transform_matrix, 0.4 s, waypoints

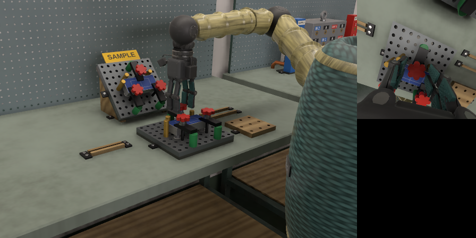R 499 -336 112, 0 0 -100, -59 -81 0, 53. Base. Camera 342 773 489, 14 -92 -36, -99 -16 3
matrix: 0.805 -0.593 0.001 0.499 -0.593 -0.805 0.001 -0.336 0.000 -0.002 -1.000 0.112; gripper: 0.053
base: 0.000 0.000 0.000

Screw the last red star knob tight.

matrix: 0.994 -0.106 -0.001 0.498 -0.106 -0.994 -0.001 -0.336 -0.001 0.001 -1.000 0.112; gripper: 0.015
